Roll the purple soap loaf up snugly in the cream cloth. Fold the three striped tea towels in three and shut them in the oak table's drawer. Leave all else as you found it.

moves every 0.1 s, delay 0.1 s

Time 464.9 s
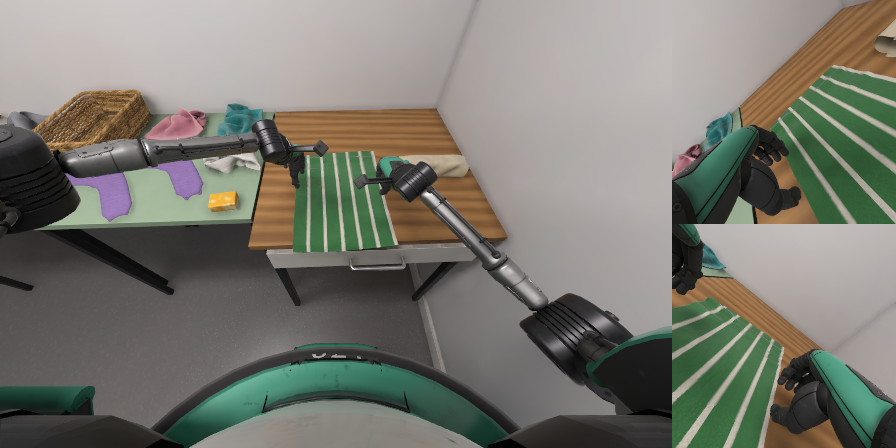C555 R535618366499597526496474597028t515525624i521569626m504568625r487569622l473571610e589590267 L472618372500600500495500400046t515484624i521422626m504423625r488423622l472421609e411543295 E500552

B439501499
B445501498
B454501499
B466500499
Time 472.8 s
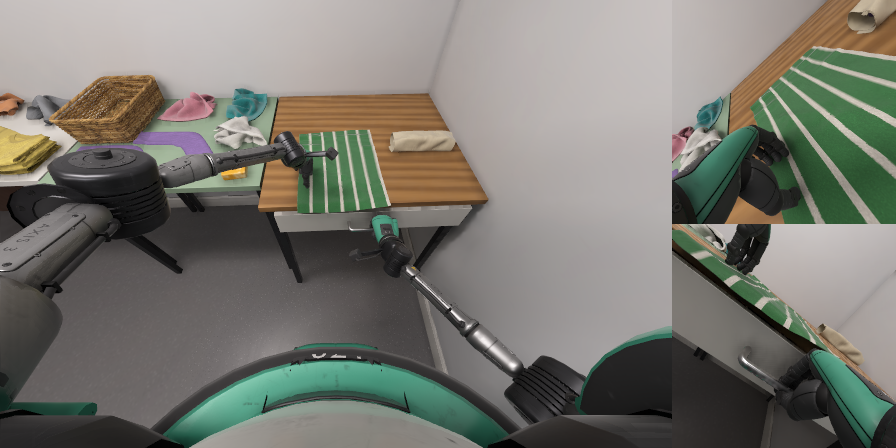C555 R534660353497591542495458591000t516545622i522554627m505549623r488552621l472563609e580600243 L475634388500600500500500400045t515484624i521423626m504423625r488423622l472421609e432553297 E500552

R500498484i496469485 Lt501500500i500499500
R500498477
R500498474 Lt500499499m500497500
R500498473
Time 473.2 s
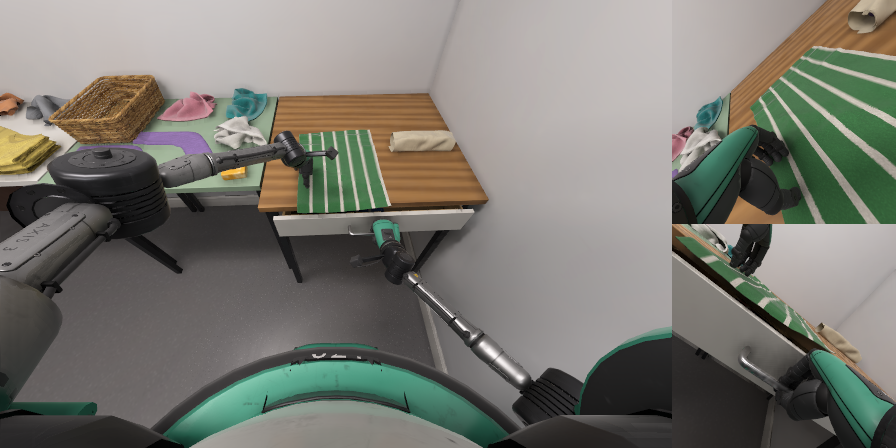C555 R534660347497591542495458591000t516545622i522555627m505549622r488552621l472562609e582600238 L475634388500600500500500400045t515484625i521423625m504424625r488423622l472421609e432553297 E500552

R500498472t504533480i496469484r500496498l501498500
R500498472
R500498472e508496479 Lm499498501
R500498473e508496480
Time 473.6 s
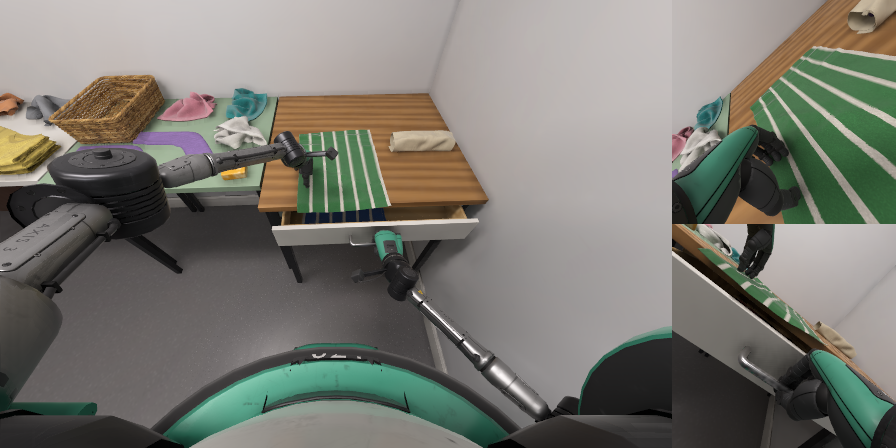C555 R535660338497591542495458591000t516545622i522554626m505549622r487552621l473562609e584599230 L475634388500600500500500400046t515483624i521423625m504422625r488423622l472421609e432553297 E500552

R500498473e506496479
R500498473e505496479
R500498472e505494479 Li501500500m500499501
R500498472e505494479
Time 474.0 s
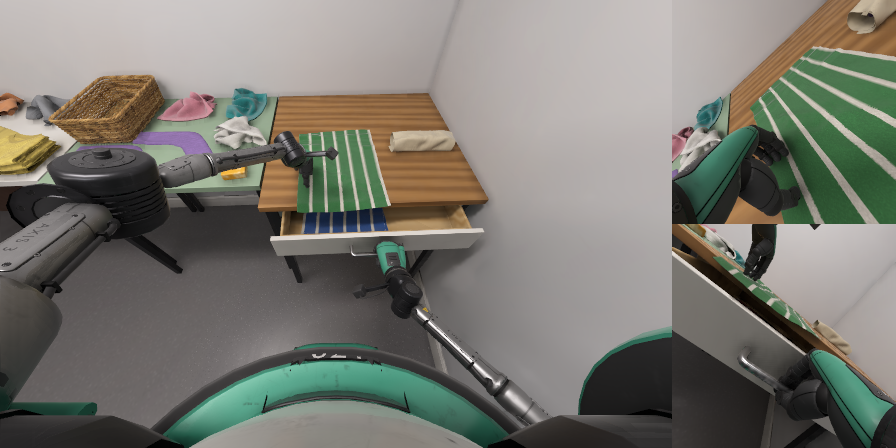C555 R535660328498591542495458591000t516545622i522554626m505549622r487552621l473562609e587598223 L476634388500600500500500400046t515483624i521423625m504422625r488423622l472421609e432553297 E500552

R500498472e504494479
R499498473t504532481l501497499e504494479
R499498473e504493480
R499498472e504492480
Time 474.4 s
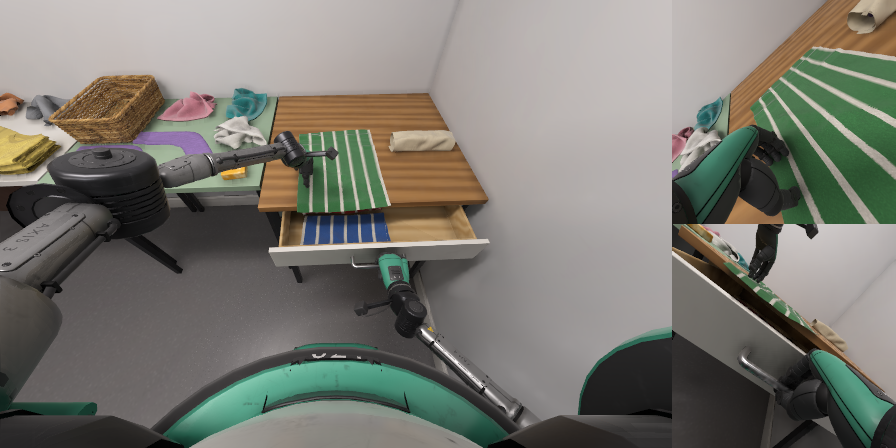C555 R536659319498591542495458591000t516545622i522554626m505549622r487552621l473561609e588595215 L476634388500600500500500400045t515483624i522423625m504423625r488423622l472421609e432553297 E500552

R499498472
R499498472 Li499499500
R499498475
R499498479
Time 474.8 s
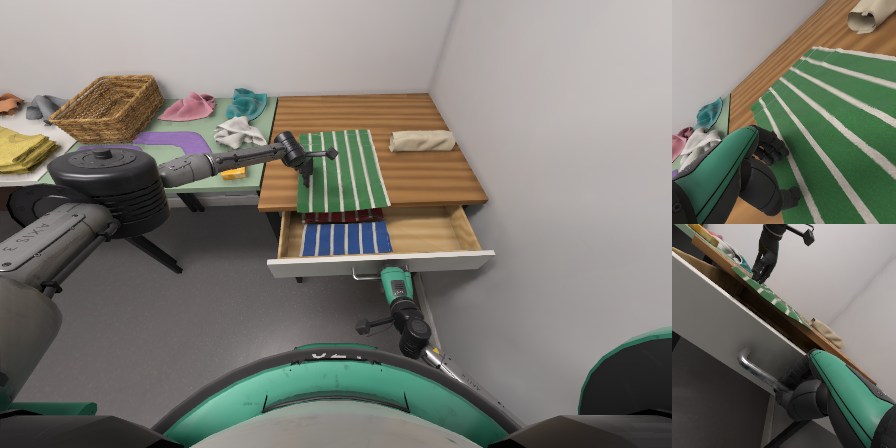C555 R536660309498591542495458591000t516545622i522554626m505549622r487552621l473561609e590593208 L475634388500600500500500400046t515483624i521423625m504423625r488423622l472421609e432553297 E500552

R498499486
Li500501500
hold
R498498496t504531482
hold
Rt502521490i498480491m500496498r501497499l501499500 Lm501499500
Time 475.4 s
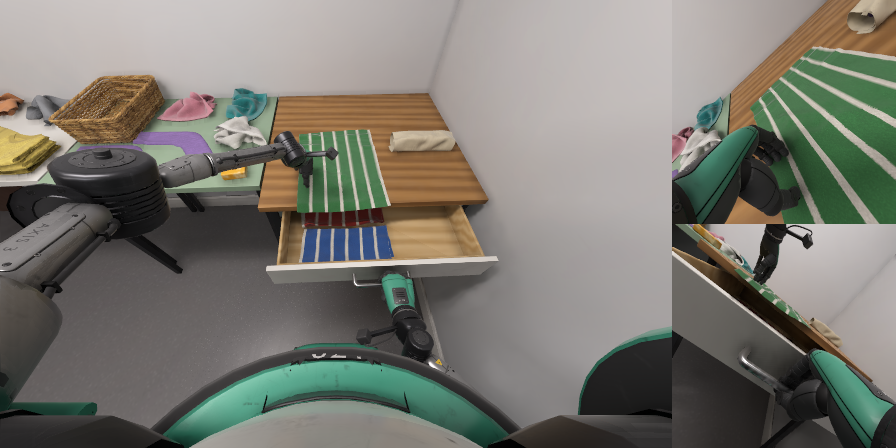C555 R537659305497591542495458591000t516545623i521554626m505549622r487552621l473561609e591591205 L475634388499600500500500400045t515483624i521423625m504422625r488423622l472421609e432553297 E500552

Rt500505498i499495498m500499499r500499500l500499500
Rt500499500i501500500m500501500r500501500l500501500
Rt500499500i501501500m500501500r500501500l500501500
Rt500498500i501501500m500502500r500502499l500502500
Rt499497500i500500499m500502500r500502499l500502500 Lt500501501m500500501
Rt499492501i500507499m500508501r500505500l499506500 Li501500500
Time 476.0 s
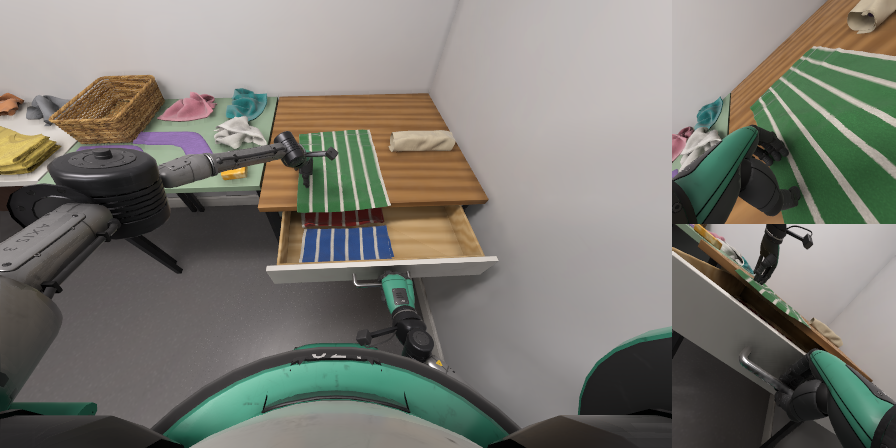C555 R537659305497591542495458591000t516543623i522558627m505551623r487555622l472564609e591591205 L475634388500600500500500400046t515483624i521423625m505422625r488423622l472421609e432553297 E500552

Rt499485501i500513498m500516501r500511500l501512500 Lt500501500
Rt500486501i499514498m499518501r500511499l501512500 Lm499500500
Rt500490501i499506499m499511501r501511499l501506500
Rr500505500l500499500 Li499500500
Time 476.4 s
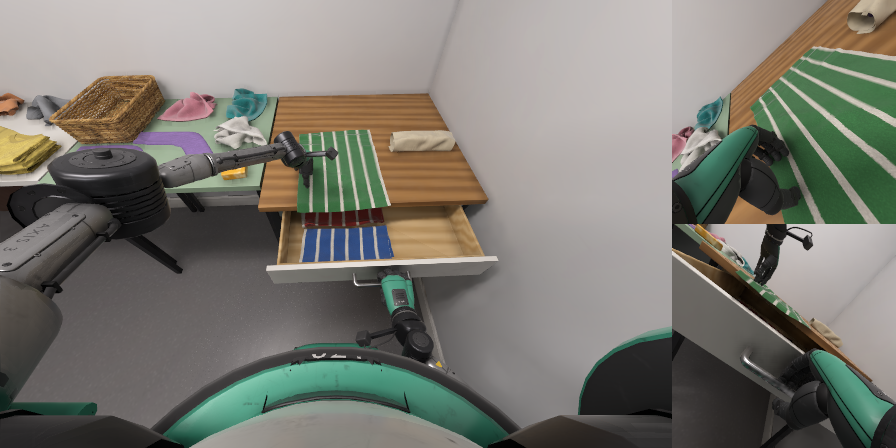C555 R536659305497591542495458591021t515531624i522569625m505564624r487565622l472575610e591591204 L475634388500600500500500400046t515484624i522423625m504422626r488423622l472421609e432553297 E500552

Rt500498500i500498500m499504501r500501501l500496500 Lm500501500
Rt500499500m499504501l500495500
Ri500499500
Rm499504501
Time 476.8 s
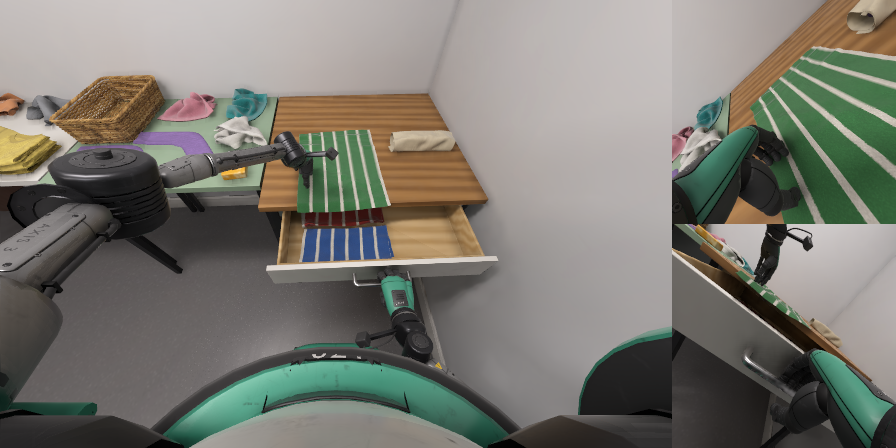C555 R536659304497591542495458590027t515526624i521569625m504567625r487569622l473572610e591591204 L476634388500600500500500400046t515484624i521423625m504422625r488423622l472421609e432554298 E500552

Rm499504501
hold
Rm499504501
hold
R502495502
R502490501 Li501500500
R502484500 Lm500501501
R501480499m500503500
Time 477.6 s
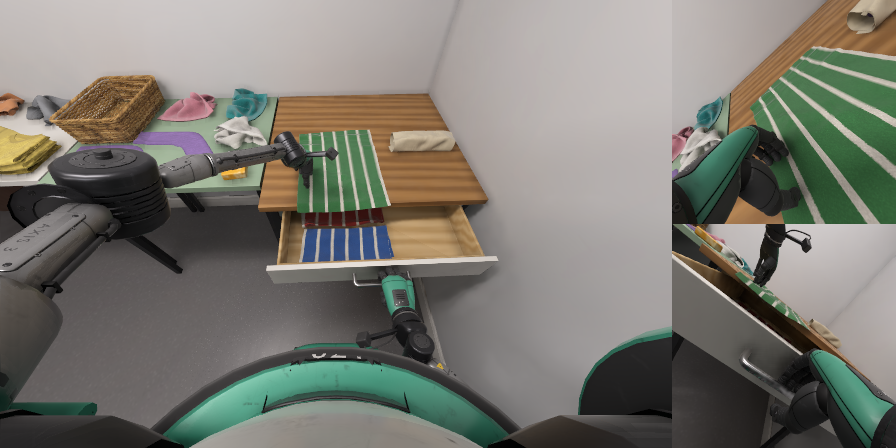C555 R536658304497591542495458590028t515526624i521569625m503569626r487569622l472571610e591590204 L476634388500600500500500400046t515484624i521423625m504422625r488423622l472421609e432554297 E500552

R500479497499500500500m500502500
R500480496498500500500 Lm500501500
R501480497497500500500m501498499 Li499500500
R501479500496500500500m501497499e513495507
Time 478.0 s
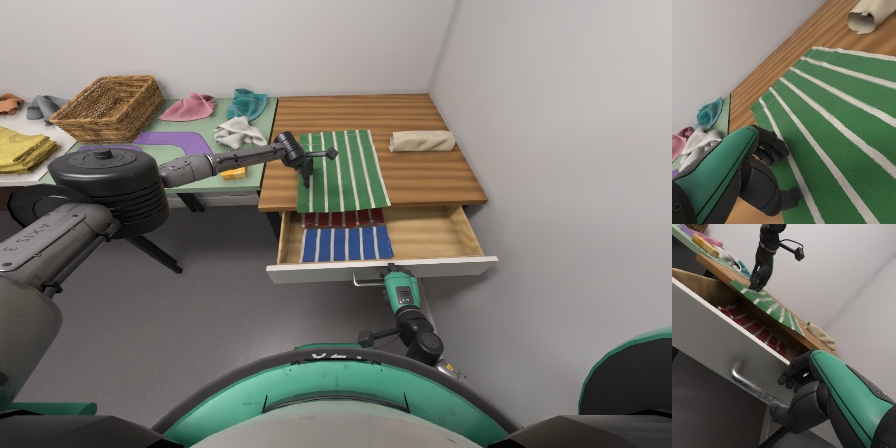C555 R537649303498591541495459591029t515526624i521569625m503572626r487569622l472571610e595587202 L475634388500600500500500400046t515484624i522423625m504423626r488423622l472421609e432553297 E500552

R500479503495500500500e513496511
R500480505494500499500
R501479506493500499500
R501481506494500500500 Lm501500500
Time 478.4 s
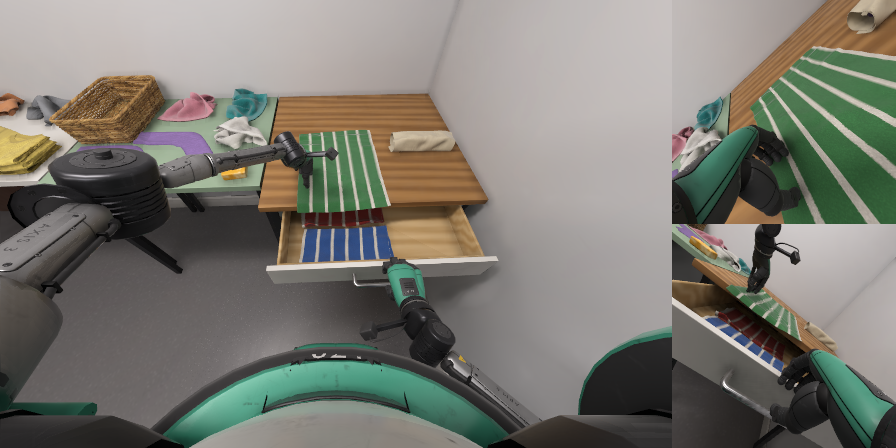C555 R537641304498594535495465594028t515526624i521569625m504569625r487569622l472571610e600586206 L475634388500600500500500400046t515484624i521423625m504423625r488423622l472421609e432554297 E500552

R501484505495500500500
R501489503 Lm500499500
R500494501498500500500
hold
